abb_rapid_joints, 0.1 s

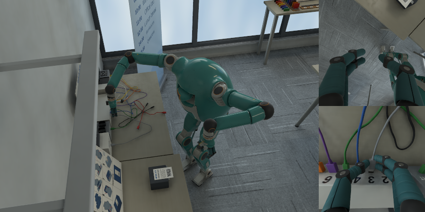R joints 77 80 -72 91 89 -69 -34, 512 -392 796, 4 1 -100, 43 90 3, 10, tips 0 -13 146, 12 13 147, -12 14 147. L joints 83 115 -61 122 -69 82 -60, 361 404 986, 1 -5 -100, 1 -100 5, 30, tips 0 24 145, 12 -23 146, -12 -23 146. Torso joints 433. Base. Camera 1141 1067 2312, -43 -59 -69, -78 62 -5
T_ROB_R: MoveAbsJ [77.4,79.9,-72.4,91.2,89.4,-69.0,-34.4], vmax, fine, tool0;
T_ROB_R: g_MoveTo 9.8;
T_ROB_R: Set_thumb [0.0,-13.2,145.7];
T_ROB_R: Set_index [11.5,13.0,146.8];
T_ROB_R: Set_middle [-11.5,14.4,147.1];
T_ROB_L: MoveAbsJ [83.5,114.7,-60.8,121.7,-68.8,81.8,-59.7], vmax, fine, tool0;
T_ROB_L: g_MoveTo 30.1;
T_ROB_L: Set_thumb [0.0,24.3,145.4];
T_ROB_L: Set_index [11.5,-22.9,146.5];
T_ROB_L: Set_middle [-11.5,-22.9,146.4];
Set_torso [432.8];
Set_base [0.0,0.0,0.0];

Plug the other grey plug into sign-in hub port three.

T_ROB_R: MoveAbsJ [77.5,79.7,-72.4,90.6,89.5,-69.1,-34.8], vmax, fine, tool0;
T_ROB_R: g_MoveTo 0.0;
T_ROB_R: Set_thumb [0.0,-3.0,141.9];
T_ROB_R: Set_index [11.5,6.1,144.5];
T_ROB_R: Set_middle [-11.5,5.9,144.2];
T_ROB_L: g_MoveTo 30.0;
T_ROB_L: Set_thumb [0.0,24.1,145.3];
T_ROB_L: Set_index [11.5,-22.9,146.4];
T_ROB_L: Set_middle [-11.5,-23.6,146.2];
Set_base [0.2,-0.1,0.0];
